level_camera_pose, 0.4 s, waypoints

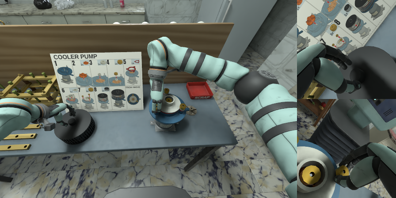R 36 375 281, 0 100 0, -18 0 -98, 16, tips 13 24 104, 21 53 105, 5 53 105. L -340 451 273, 1 100 0, -12 0 -99, 36, tips 13 -15 105, 20 -63 106, 5 -63 105. Base. Head -2 41. Camera 551, 1 76 65, 100 -1 0
R509594320500600500482500402016t500500500i500500500m500500500 L415613318501600500488500401036t500500500i500500500m500500500 B500500500 E500500

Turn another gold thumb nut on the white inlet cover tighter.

R509593320500600500460500408000t504538479i497480491m499483491 L415613318500600500487500401036i500499500m500499500 B500501500
